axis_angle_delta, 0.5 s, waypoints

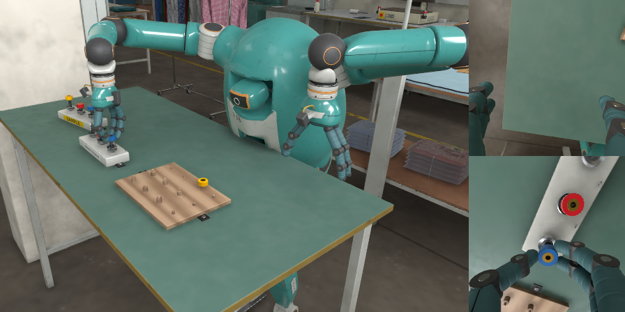R 507 -206 79, 0 0 -100, -94 -34 0, 18, tips 0 -19 146, 12 17 147, -12 17 147. L 352 361 140, 0 0 -100, 0 -100 0, 126, tips 0 75 145, 12 -74 147, -12 -74 147. Camera 1068 763 531, -67 -60 -43, -67 74 2

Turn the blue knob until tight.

right position: 0.0 -0.2 -0.1; rotation: 0.00 0.00 -1.00 63.4; gripper: 0.1; thumb: 0.0 0.9 -0.4; index: 0.0 -0.7 -0.3; middle: 0.0 -0.7 -0.3
left position: 0.0 0.0 -0.1; rotation: 0.10 0.94 0.31 0.1
